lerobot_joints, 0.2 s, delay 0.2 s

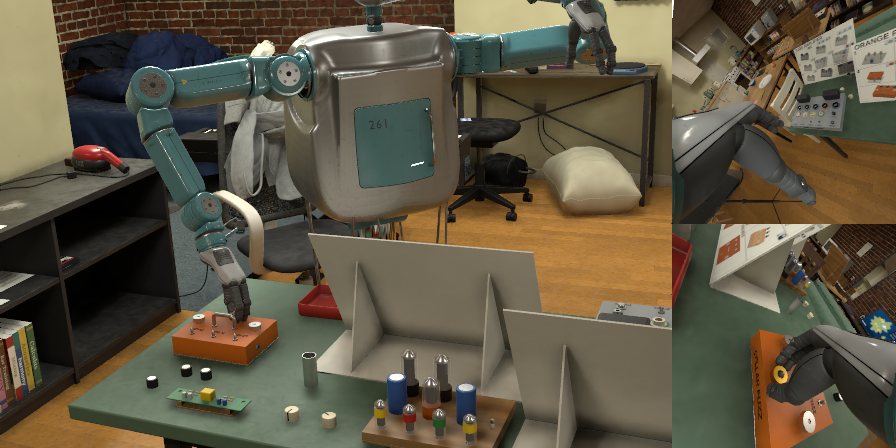R joints 21 96 -76 111 157 14 -69, 298 -473 60, 0 0 -100, 100 7 0, 30, tips 15 24 124, 24 70 125, 6 70 125. L joints 94 66 -46 119 82 -105 47, 415 315 492, 0 0 -100, -100 0 0, 96, tips 15 12 123, 21 -106 124, 4 -106 125. Torso joints 388. Base. Camera 1996 -953 807, -88 37 -31, 41 91 -6
{"right_j1.pos": 21.4, "right_j2.pos": 95.5, "right_j3.pos": -75.9, "right_j4.pos": 110.9, "right_j5.pos": 156.5, "right_j6.pos": 14.2, "right_j7.pos": -69.1, "right_grip.pos": 32, "right_thumb_x.pos": 15.0, "right_thumb_y.pos": 24.5, "right_thumb_z.pos": 124.1, "right_index_x.pos": 23.7, "right_index_y.pos": 69.7, "right_index_z.pos": 124.9, "right_middle_x.pos": 5.8, "right_middle_y.pos": 70.2, "right_middle_z.pos": 125.2, "left_j1.pos": 94.5, "left_j2.pos": 65.8, "left_j3.pos": -46.2, "left_j4.pos": 119.1, "left_j5.pos": 82.1, "left_j6.pos": -105.2, "left_j7.pos": 46.7, "left_grip.pos": 100, "left_thumb_x.pos": 15.2, "left_thumb_y.pos": 12.0, "left_thumb_z.pos": 123.1, "left_index_x.pos": 21.2, "left_index_y.pos": -105.7, "left_index_z.pos": 124.2, "left_middle_x.pos": 4.1, "left_middle_y.pos": -106.2, "left_middle_z.pos": 125.3, "t1.pos": 388.0, "forward.pos": 0.0, "left.pos": 0.0, "turn_left.pos": 0.0}

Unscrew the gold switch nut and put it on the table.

{"right_j1.pos": 31.2, "right_j2.pos": 95.5, "right_j3.pos": -84.9, "right_j4.pos": 111.0, "right_j5.pos": 159.3, "right_j6.pos": 13.7, "right_j7.pos": -72.6, "right_grip.pos": 25, "right_thumb_x.pos": 15.0, "right_thumb_y.pos": 28.3, "right_thumb_z.pos": 124.2, "right_index_x.pos": 23.6, "right_index_y.pos": 64.3, "right_index_z.pos": 125.5, "right_middle_x.pos": 6.7, "right_middle_y.pos": 65.4, "right_middle_z.pos": 125.3, "left_j1.pos": 95.8, "left_j2.pos": 65.7, "left_j3.pos": -47.1, "left_j4.pos": 118.8, "left_j5.pos": 82.4, "left_j6.pos": -105.3, "left_j7.pos": 46.8, "left_grip.pos": 100, "left_thumb_x.pos": 15.2, "left_thumb_y.pos": 12.0, "left_thumb_z.pos": 123.1, "left_index_x.pos": 21.2, "left_index_y.pos": -105.7, "left_index_z.pos": 124.2, "left_middle_x.pos": 4.1, "left_middle_y.pos": -106.2, "left_middle_z.pos": 125.3, "t1.pos": 385.2, "forward.pos": 0.0, "left.pos": 0.1, "turn_left.pos": 0.0}
